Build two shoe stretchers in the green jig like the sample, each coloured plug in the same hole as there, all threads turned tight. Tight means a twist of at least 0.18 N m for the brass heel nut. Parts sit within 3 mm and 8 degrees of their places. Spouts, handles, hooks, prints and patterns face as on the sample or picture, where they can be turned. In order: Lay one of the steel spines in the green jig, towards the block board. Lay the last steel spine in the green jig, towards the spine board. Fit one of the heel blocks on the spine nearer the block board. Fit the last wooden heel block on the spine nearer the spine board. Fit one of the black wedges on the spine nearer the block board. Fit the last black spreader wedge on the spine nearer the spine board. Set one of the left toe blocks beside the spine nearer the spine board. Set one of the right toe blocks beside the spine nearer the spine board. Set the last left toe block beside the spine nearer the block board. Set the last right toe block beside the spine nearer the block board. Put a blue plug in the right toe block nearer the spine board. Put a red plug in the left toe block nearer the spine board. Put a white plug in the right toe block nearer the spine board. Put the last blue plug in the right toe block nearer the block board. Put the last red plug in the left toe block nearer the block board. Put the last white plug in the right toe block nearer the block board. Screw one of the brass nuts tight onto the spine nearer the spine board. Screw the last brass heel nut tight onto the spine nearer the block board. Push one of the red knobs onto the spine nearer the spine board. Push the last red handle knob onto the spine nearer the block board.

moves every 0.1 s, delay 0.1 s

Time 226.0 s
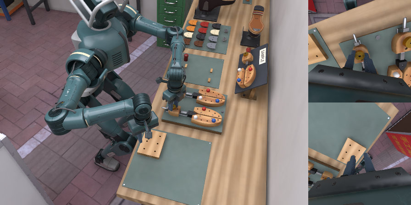C548 R489738407499600500413499451026e415695397 L521755465499600499573501568026e524704541

L501501501501512500500
L501501500500512499500
L500500500500500500500
hold
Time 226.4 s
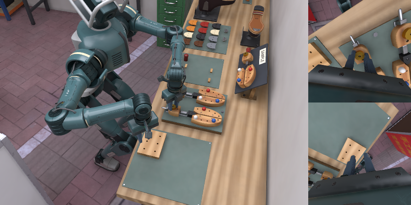C548 R489738407499600500413499451026e415695397 L521755466500600499584501555025e524703541

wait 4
L500500500500501500500
L500500500500502500500
L500501500500504500500
L500501501500505500500
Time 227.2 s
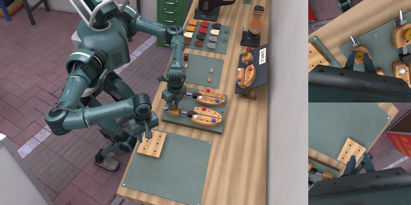C548 R489738407499600500413499451026e415695397 L521755466499600500582501557025e524703541

L500501501500504500500
hold
hold
L500501500500501500515
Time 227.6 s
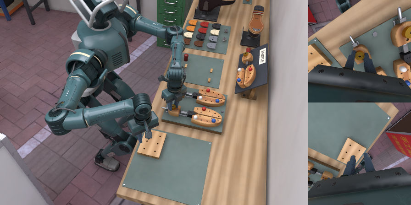C548 R489738407499600500413499451026e415695397 L521755466499600499584501554025e524703541

hold
hold
hold
L500494500
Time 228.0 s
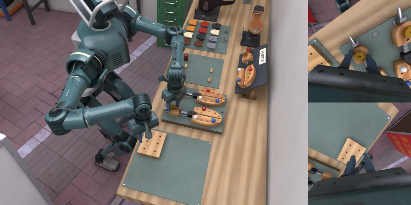C548 R489738407499600500413499451026e415695397 L521756466499600499585501553040e524703541

L500485500
L503479506499492499500
L507480517497478497500
L512484529495466495500e518487534
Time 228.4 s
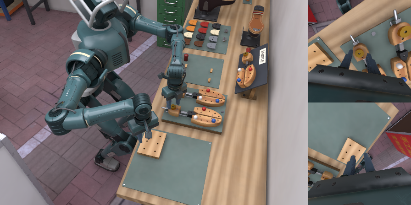C548 R489738407499600500413499451026e415695397 L522749468501600498580500560040e526699545

L515489537495458494500e519489542
L516494540496454493500e515490538
L516497539497453492500e510490531
L516498538499453491500
